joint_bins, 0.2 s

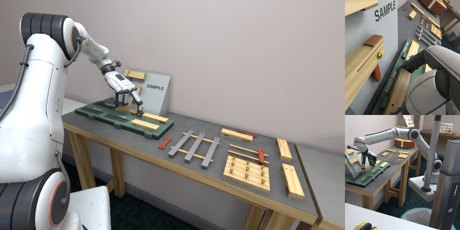R joints -78 37 69 -71 119 87, 305 554 43, 1 0 -100, 68 -73 1, 134, tips 21 -11 177, 34 145 178, 9 145 178, -15 61 79, -31 60 72. Torso joints 388. Base. Camera 216 -267 392, 35 84 -42, 93 -36 6

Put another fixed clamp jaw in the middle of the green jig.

128 128 127 127 130 126 251 128 128 128 128 126 128 128 129 128 128 128 128 127 129 128 128 128 128 128
